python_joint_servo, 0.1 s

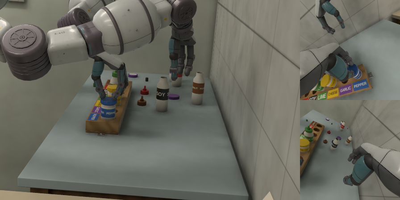R joints 96 19 -50 66 82 -82 -39, 874 -1 220, 0 0 -100, 23 97 0, 64, tips 22 16 154, 34 100 155, 9 100 155. L joints 125 23 -112 117 54 -84 117, 649 -37 129, 2 -1 -100, -96 -28 -1, 18, tips 21 -39 152, 33 -77 154, 9 -78 154. Torso joints 455. Base. Camera 1040 -1432 554, -17 94 -29, 98 20 7
right.servo_j([1.676, 0.323, -0.881, 1.155, 1.428, -1.423, -0.680])
right.gripper.move(0.064)
right.move_thumb(0.022, 0.016, 0.154)
right.move_index(0.034, 0.100, 0.155)
right.move_middle(0.009, 0.100, 0.155)
left.servo_j([2.183, 0.405, -1.953, 2.050, 0.940, -1.473, 2.047])
left.gripper.move(0.018)
left.move_thumb(0.021, -0.039, 0.152)
left.move_index(0.033, -0.077, 0.154)
left.move_middle(0.009, -0.078, 0.154)
torso.move(0.455)
base.move(0.000, 0.000, 0.000)

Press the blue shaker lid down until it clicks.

right.servo_j([1.682, 0.318, -0.880, 1.140, 1.429, -1.425, -0.688])
right.move_thumb(0.022, 0.015, 0.154)
right.move_index(0.034, 0.101, 0.155)
left.servo_j([2.171, 0.398, -1.966, 2.042, 0.923, -1.474, 2.050])
left.gripper.move(0.012)
left.move_thumb(0.022, -0.043, 0.151)
left.move_index(0.033, -0.076, 0.153)
left.move_middle(0.009, -0.075, 0.153)
torso.move(0.454)
